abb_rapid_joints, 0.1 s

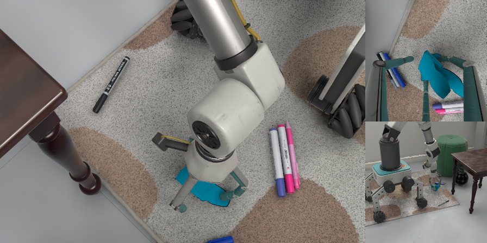R joints 52 3 -96 50 18 -48 -90, 490 38 25, 14 -1 -99, -98 11 -14, 75, tips 0 -46 199, 37 20 199, -38 21 199. Torso joints 32. Base. Camera 662 149 916, -27 -23 -93, -60 80 -2
MoveAbsJ [51.9,2.7,-95.8,49.7,17.5,-48.0,-89.9], vmax, fine, tool0;
g_MoveTo 74.6;
Set_thumb [0.0,-45.6,199.2];
Set_index [37.4,20.3,199.0];
Set_middle [-37.6,20.9,199.2];
Set_torso [31.7];
Set_base [0.0,0.0,0.0];

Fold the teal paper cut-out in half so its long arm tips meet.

MoveAbsJ [51.5,1.5,-96.1,48.0,16.5,-47.6,-89.0], vmax, fine, tool0;
g_MoveTo 43.7;
Set_thumb [0.0,-36.2,197.7];
Set_index [28.2,16.7,197.0];
Set_middle [-28.4,16.9,197.1];
Set_base [0.2,-0.2,0.0];
